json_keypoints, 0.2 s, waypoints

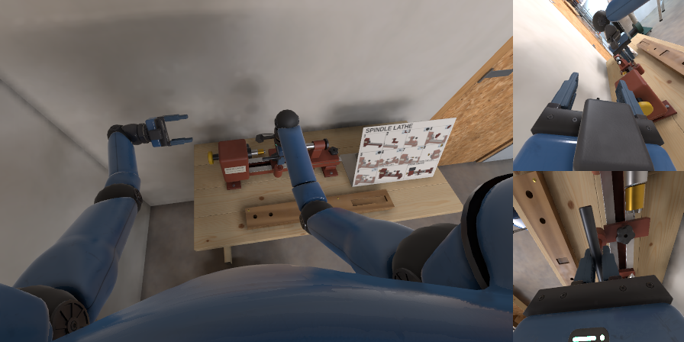R 567 -177 966, 0 0 -100, 100 0 0, 18. L 637 162 1130, 2 -100 -2, -57 0 -82, 72. Base. Camera 97 -10 1711, 50 -7 -86, -14 -99 0
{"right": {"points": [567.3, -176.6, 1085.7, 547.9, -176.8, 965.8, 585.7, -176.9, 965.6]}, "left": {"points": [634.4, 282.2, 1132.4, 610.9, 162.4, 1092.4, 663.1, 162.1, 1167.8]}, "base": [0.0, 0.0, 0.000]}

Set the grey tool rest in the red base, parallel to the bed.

{"right": {"points": [566.8, -176.5, 1074.3, 556.2, -176.8, 954.4, 576.7, -176.8, 954.3]}, "left": {"points": [634.0, 282.3, 1132.5, 610.6, 162.5, 1092.6, 662.7, 162.3, 1168.0]}, "base": [0.0, 0.1, 0.000]}
